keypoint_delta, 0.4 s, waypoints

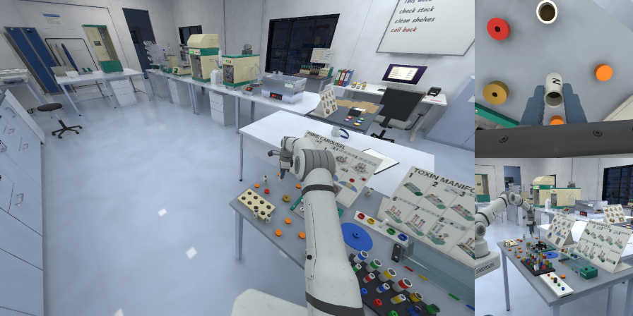R 270 658 706, 0 100 0, 15 0 99, 22. Base. Camera 746, 0 60 80, 100 0 0

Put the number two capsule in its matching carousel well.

R569421391501499505496499493
